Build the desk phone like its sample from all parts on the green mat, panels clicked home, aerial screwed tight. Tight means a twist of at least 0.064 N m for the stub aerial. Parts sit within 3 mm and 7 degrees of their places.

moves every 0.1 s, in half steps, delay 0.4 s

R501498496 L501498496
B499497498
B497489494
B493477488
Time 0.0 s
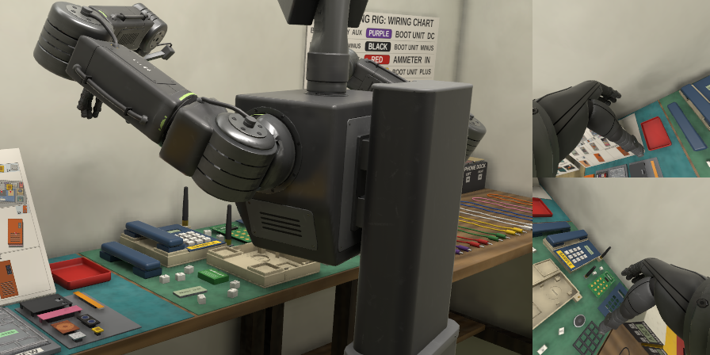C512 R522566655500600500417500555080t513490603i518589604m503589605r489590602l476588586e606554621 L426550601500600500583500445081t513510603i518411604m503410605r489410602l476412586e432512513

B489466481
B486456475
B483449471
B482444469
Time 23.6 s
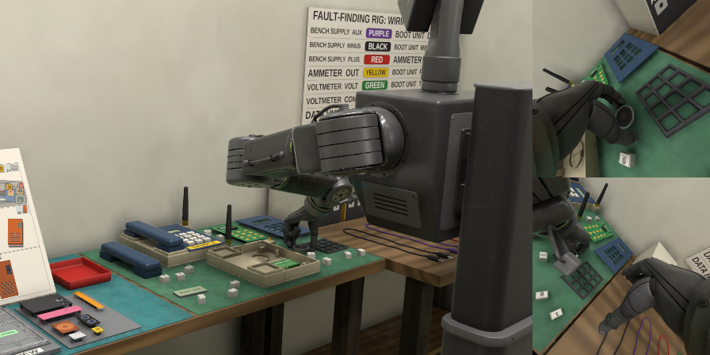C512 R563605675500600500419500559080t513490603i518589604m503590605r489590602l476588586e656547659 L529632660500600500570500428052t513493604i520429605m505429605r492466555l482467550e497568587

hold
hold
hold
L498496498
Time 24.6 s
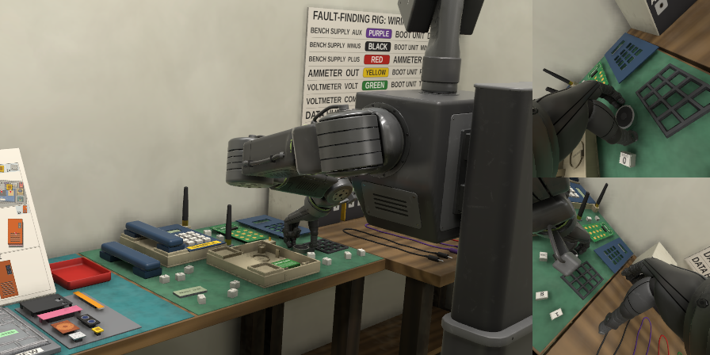C512 R563605675500600500419500559080t513490603i518589604m503590605r489590602l476588586e656548659 L529631660500600500570500428051t513492604i520429605m505429605r492466555l482467550e497568586

Lt500496500i500505500m500505500
Lt500501500i500501500m500503500
Lt500496499i500502499m500502499
Lt500490498i499503499m500503498r500500498l500500498
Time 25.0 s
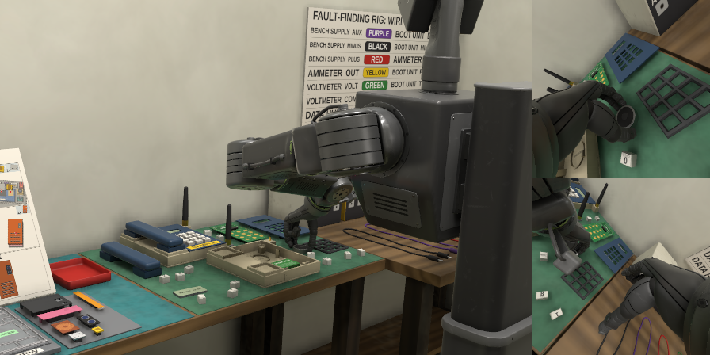C512 R563605675500600500419500559080t513490603i518589604m503590605r489590602l476588586e656547659 L529631660500600500570500428039t513486605i520435605m505435605r492466555l482467550e497569586

L500496498t501488498i499504499m500504498l501500498
L500480498i499505500m500505499r500500498
L497460495r499500498l501499498e489466504
L483436483500502498500i500506499r499500498e468436498
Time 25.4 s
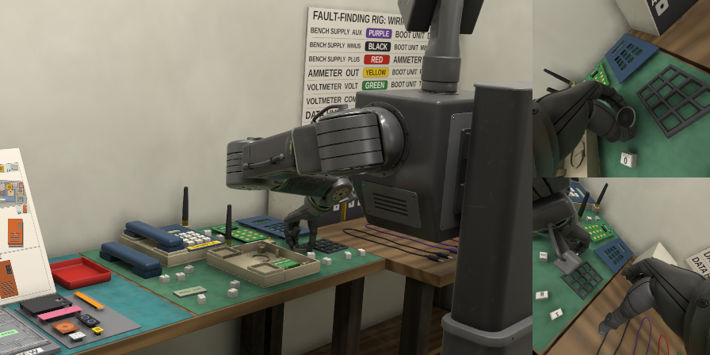C512 R563605675500600500419500559080t513490603i518589604m503590605r489590602l476588586e656547659 L529631660500600500570500428036t513486604i520438605m505438605r492466555l482467550e497569586

L462424464r500500498l500500498e446406486
L434438437500502500500e429386468
L410464416r500500498l500500498e421382453
L398486404e421406434
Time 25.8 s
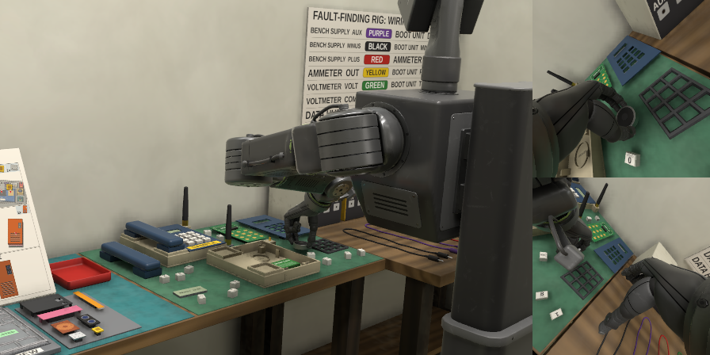C512 R563605675500600500419500559080t513490603i518589604m503590605r489590602l476588586e656547659 L529628659500600500570500428034t513485604i520438606m505438605r492466552l483467547e496567586

L398500404e419442420
L419518422496502499500r500499498l500499499e437482431
L444534443e458508452
L470548466e482520478
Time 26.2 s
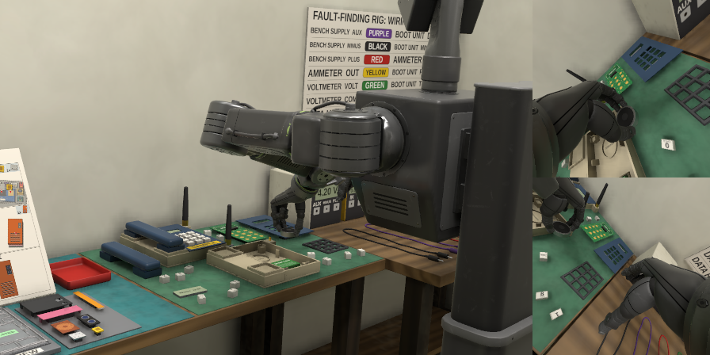C512 R563605675500600500419500559080t513490603i518589604m503590605r489590602l476588586e656547659 L518619650500600501569501427034t513485604i520438605m505438605r492466550l482467545e486551582

L487548483
L495534493r500499499l500499499
hold
hold
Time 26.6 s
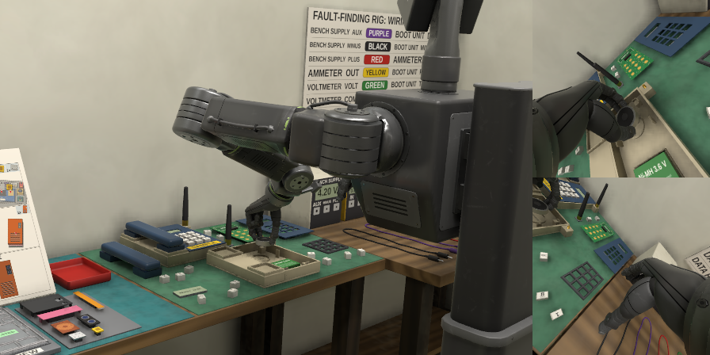C512 R563605675500600500419500559080t513490603i518589604m503590605r489590602l476588586e656547659 L506622638500600500568500427034t513485604i520438605m505438605r492465548l482466544e475545571

hold
hold
hold
hold
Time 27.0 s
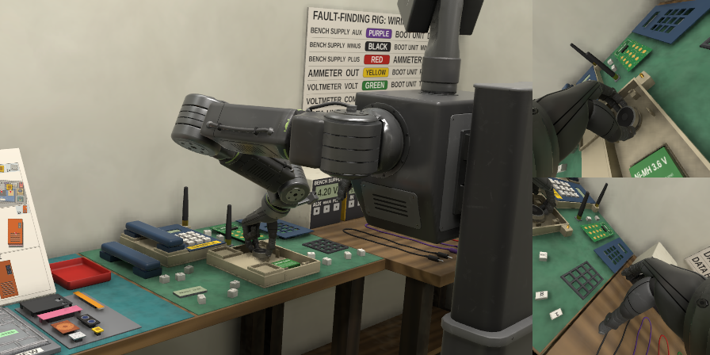C512 R563605675500600500419500559080t513490603i518589604m503590605r489590602l476588586e657548659 L505627637500600499568499427034t513485604i520438605m505438605r492464547l482465543e475548570

L500500498
L498502498502500498500
L498504500
L500506500
L500506500
L500504500
L496502499
L496500497
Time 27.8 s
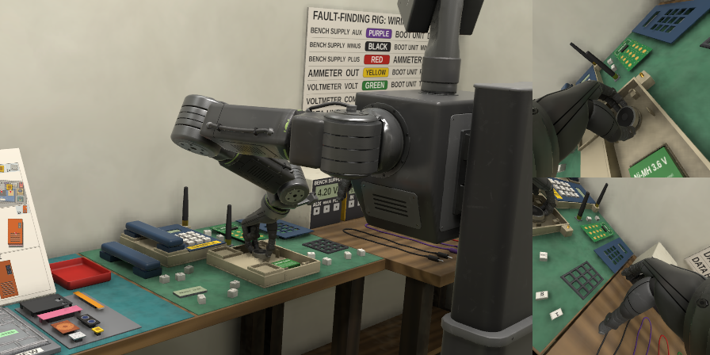C512 R563605675500600500419500559080t513490603i518589604m503590605r489590602l476588586e656548659 L504628637501600500568500427034t513485604i520438605m505438605r492464547l482465543e474549570

L495500495
L498500491
L499500492
L503500494
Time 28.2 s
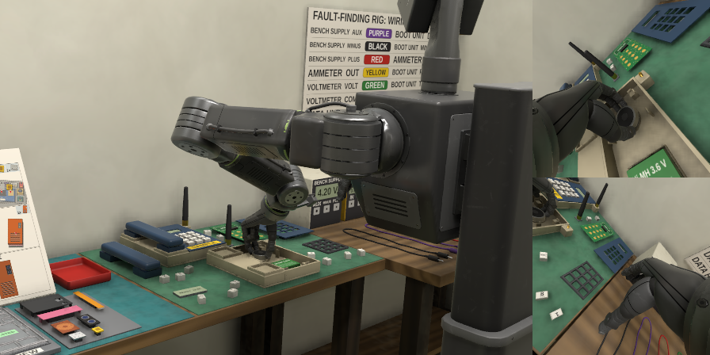C512 R563605675500600500419500559080t513490603i518589604m503590605r489590602l476588586e656548659 L504629637501600500568500427034t513485604i520438605m505438605r492464547l482465543e475549570

L505500497
hold
L504500499
L500500500
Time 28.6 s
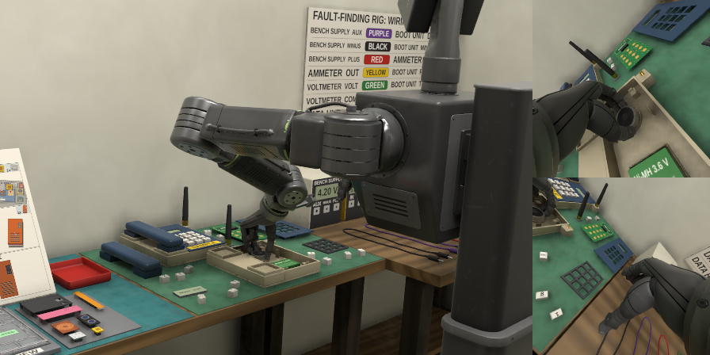C512 R563605675500600500419500559080t513490603i518589604m503590605r489590602l476588586e656548659 L504629637501600500568500427034t513485604i520438605m505438605r492464547l482465543e474549569

hold
hold
hold
Lt500495500i499502500m500502500
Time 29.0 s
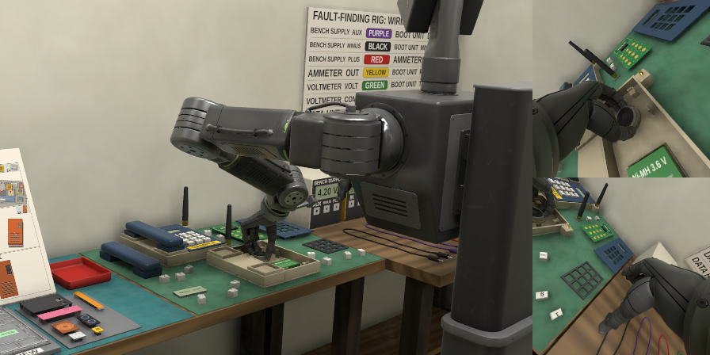C512 R563605675500600500419500559080t513490603i518589604m503590605r489590602l476588586e656548659 L504629637501600500568500427034t513485604i520438605m505438605r492464547l482465543e474550569

Lt499500500i500501500m500501500
Lt500501500i500499500m500499500
Lt500501500i500498500m500498500
Lt500502500i500497500m500497500
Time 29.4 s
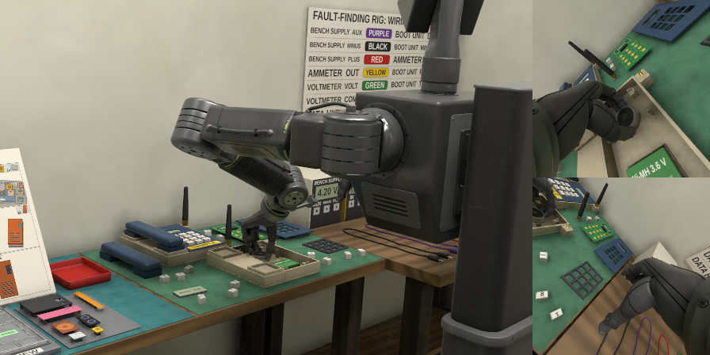C512 R563605675500600500419500559080t513490603i518589604m503590605r489590602l476588586e656548659 L504629637501600500568500427034t513485604i520438605m505438605r492464547l482465543e474550570

Lt500502500i500497500m500497500
Lt500506500i500493500m500492500r500500501l500502502
Lr500502505l500501502
Li500495500l501502505
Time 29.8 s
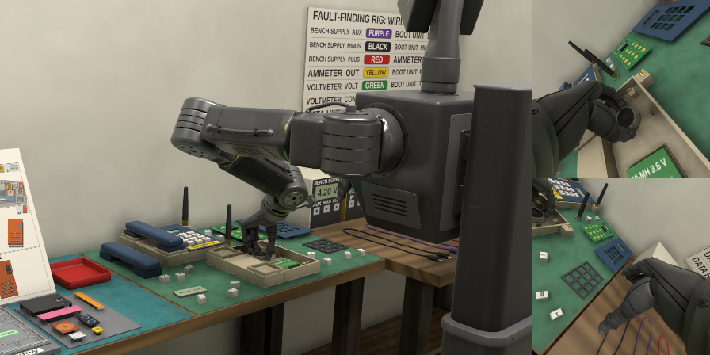C512 R563605675500600500419500559080t513490603i518589604m503590605r489590602l476588586e656548659 L504629637501600500568500427038t513487604i520436605m505437605r492464547l482465543e474550570

Lr500501503l500500503
Lr500500502l500500502
Lr500500502l500500501
L501490496l500500501
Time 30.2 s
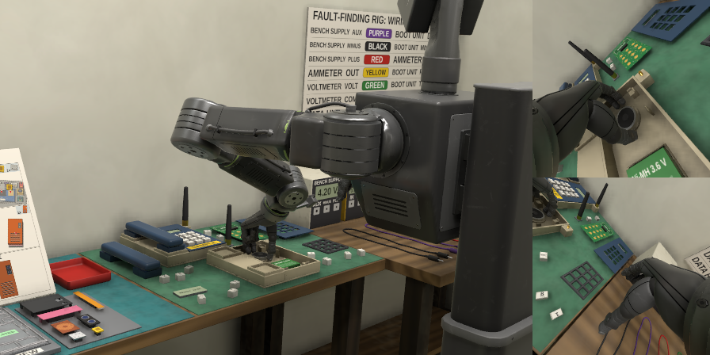C512 R563605675500600500419500559080t513490603i518589604m503590605r489590602l476588586e656548659 L504629637501600500568500427050t513492604i520430605m505429605r492466550l482466545e474550570

L501476496r500500502l500500501
L498458498l500500501
L498442498l501501502e497460495
L498438498r500500501
L501444496
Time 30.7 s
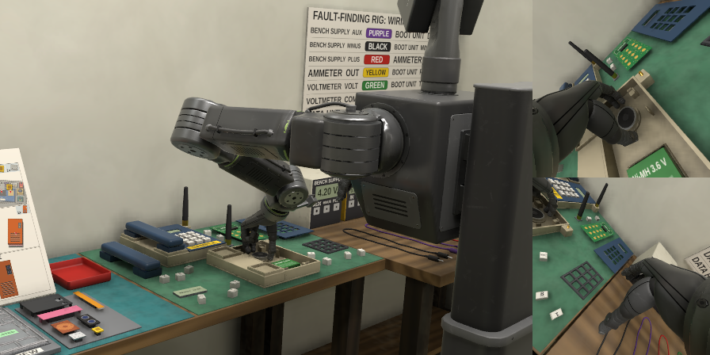C512 R563605675500600500419500559080t513490603i518589604m503590605r489590602l476588586e656548659 L504629637501600500568500427052t513493604i520428605m505428605r492466554l482466548e474550570

L501462496
L500478498
hold
hold
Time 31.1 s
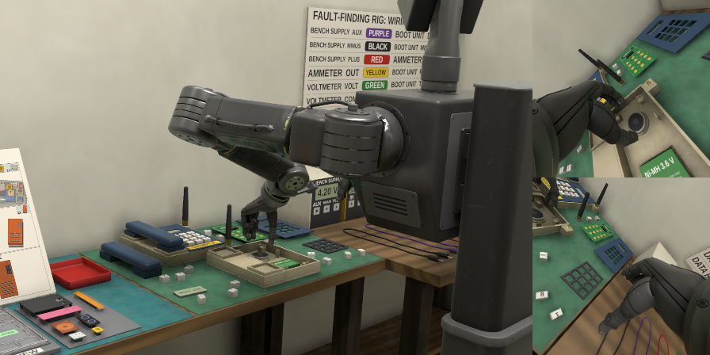C512 R563605675500600500419500559080t513490603i518589604m503590605r489590602l476588586e656547659 L504620637501600501568500427052t513493604i520428605m505428605r492466555l482467550e473544568

hold
hold
hold
hold
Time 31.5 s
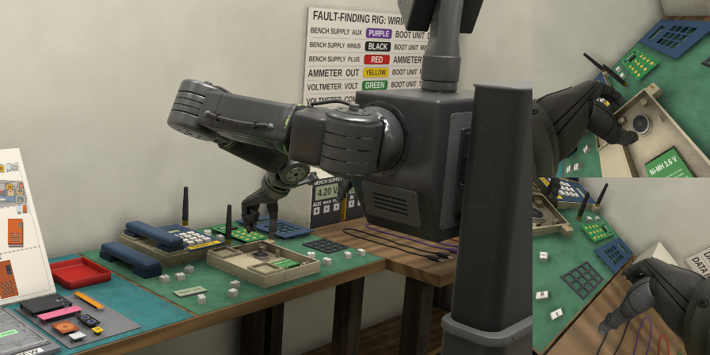C512 R563605675500600500419500559080t513490603i518589604m503590605r489590602l476588586e656547659 L504616637501600500568500427052t513493604i520428605m505428605r492466556l482467550e473541568

R500480498
R500462498
R501438496
R499428496
R499432496
R500444498
R500466498
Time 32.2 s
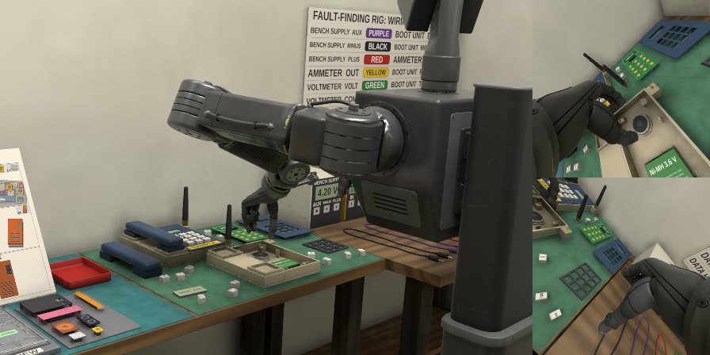C512 R563602675500600500420500559080t513490603i518589604m503590605r489590602l476588586e657547659 L504616637501600500568500427052t513493604i520428605m505428605r492466556l482467550e473541568

R500482498
hold
hold
hold
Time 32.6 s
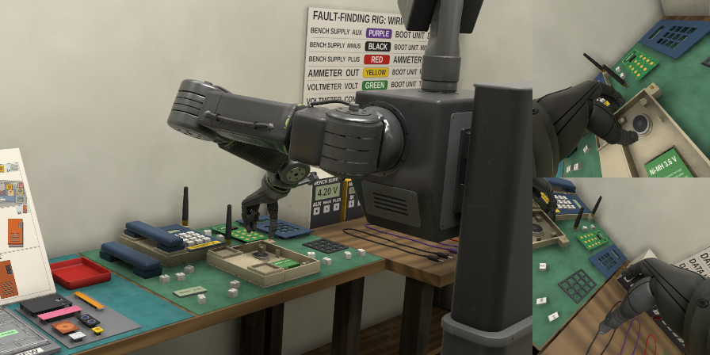C512 R563592675500600500419500559080t513490603i518589604m503590605r489590602l476588586e658545658 L504616637501600500568500427052t513493604i520428605m505428605r492466556l482467550e473541568

hold
hold
R499498496
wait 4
L501498494 B501500500
L501498492 B502499500
L501498486 B504497500
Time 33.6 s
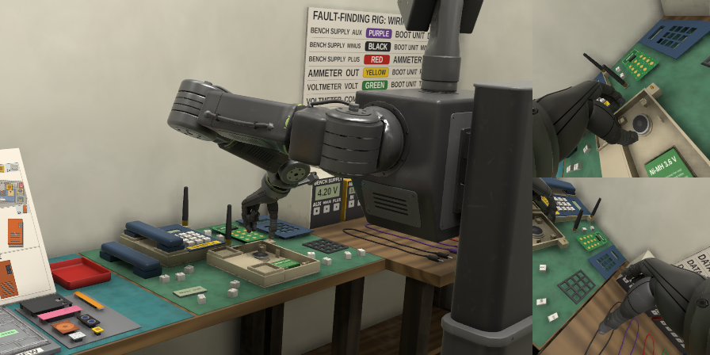C512 R563590675500600500419500559080t513490603i518589604m503590605r489590602l476588586e658545658 L504616637501600500568500427052t513493604i520428605m505428605r492466556l482467550e473541568

L503500484 B506496500
L504500478 B508496500
L505500474 B509495500
L506500469 B511494500
L506498467 B512493501
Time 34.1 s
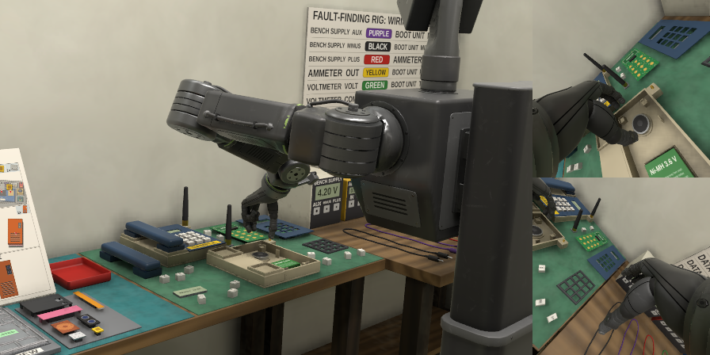C512 R563590675500600500419500559080t513490603i518589604m503590605r489590602l476588586e657545659 L504616637501600500568500427052t513493604i520428605m505428605r492466556l482467550e473541568

L509498465 B513493501
L509500463e494494489 B513492500
L510500459 B514492500
L510500457 B515492500
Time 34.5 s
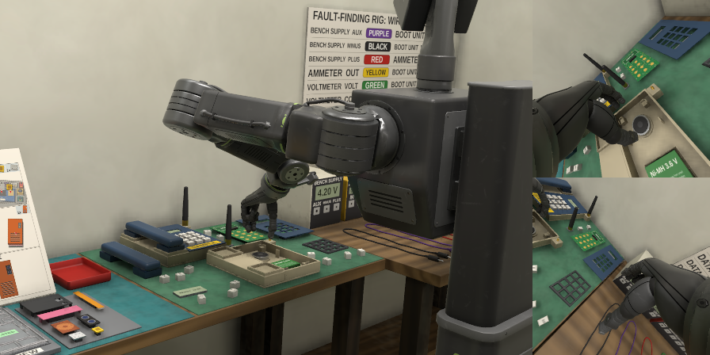C512 R561590679500600500419500559080t513490603i518589604m503590605r489590602l476588586e656545664 L504616637501600500568500427052t513493604i520428605m505428605r492466556l482467550e470541570

L508498457 B515492500
L508498459 B515491500
L508498459 B514491501
L510498459 B514492501
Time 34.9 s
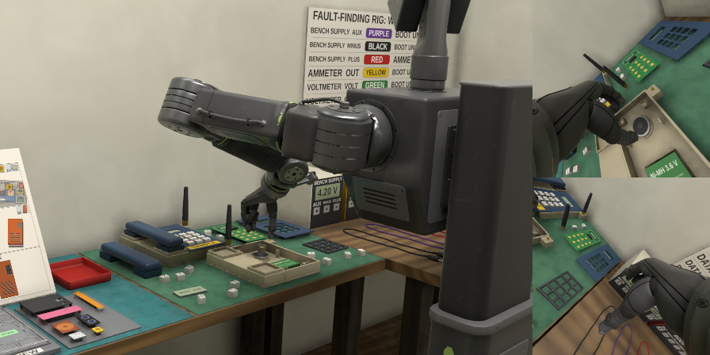C512 R560590686500600500419500559080t513490603i518589604m503590605r489590602l476588586e655545670 L504616638501600501568500427052t513493604i520428605m505428605r492466556l482467550e468541574

L509500461 B513493500
L507500463 B512493500
L508500467 B511494500
L507500471e499498496 B509495500
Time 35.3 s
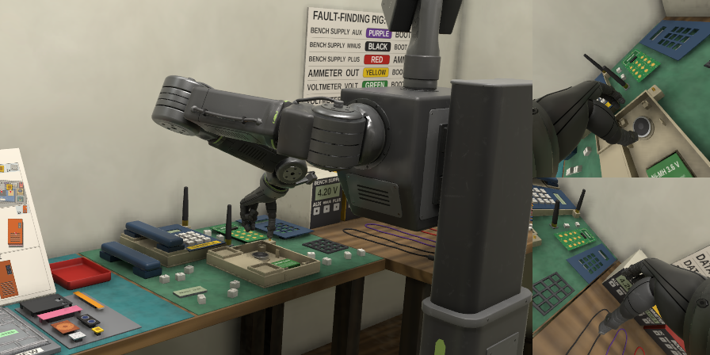C512 R558590693500600500419500559080t513490603i518589604m503590605r489590602l476588586e653545677 L503616638501600501568500427052t513493604i520428605m505428605r492466556l482467550e464541578

L505498474e499494496 B508496500
L504498478e502488500 B506496500
L503498482 B505497500
hold
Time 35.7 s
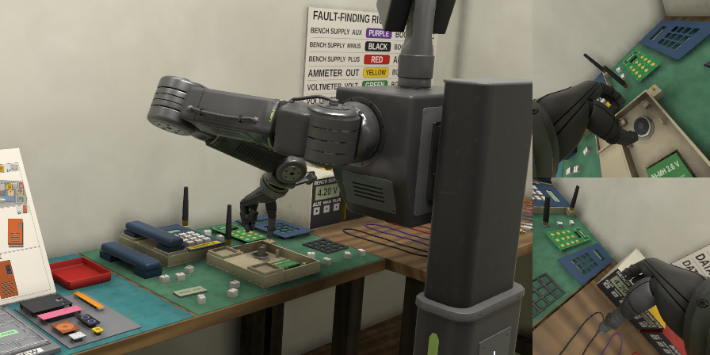C512 R556590698500600500419500559080t513490603i518589604m503590605r489590602l476588586e651545682 L503616638501600501568500427052t513493604i520428605m505428605r492466556l482467550e461541581

hold
hold
hold
hold
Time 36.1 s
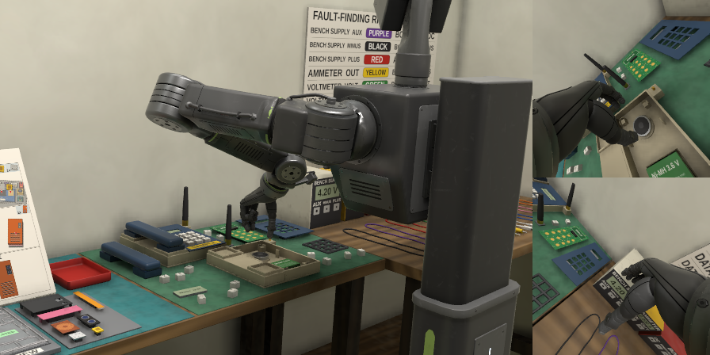C512 R556590701500600500419500559080t513490603i518589604m503590605r489590602l476588586e651545685 L503616637501600500568500427052t513493604i520428605m505428605r492466556l482467550e461540584

hold
hold
hold
hold
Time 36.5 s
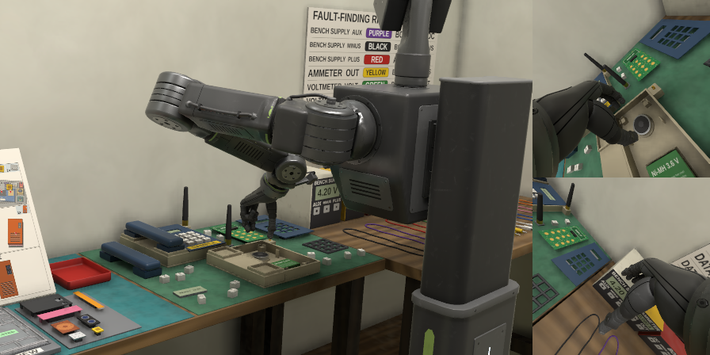C512 R556590701500600500419500559080t513490603i518589604m503590605r489590602l476588586e651545686 L503616637501600500568500427052t513493604i520428605m505428605r492466556l482467550e460540584

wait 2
Li499499500m500501500
Lt500504501i498495501m499510497
Lt500510500i496489500m499525484
Lt500514499i495487499m500530469
Lt500513498i495489498m501522467
Lm501510477
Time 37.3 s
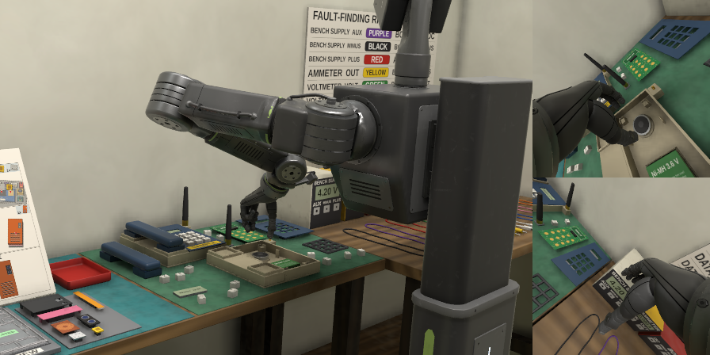C512 R556590701500600500419500559080t513490603i518589604m503590605r489590602l476588586e651545686 L503616637501600500568500427052t513493604i520428605m505428605r492466556l482467550e461540584

hold
Lm500501494
Lm500500496
R501498494 L501494506500506500500t500496501i499501500e502484502
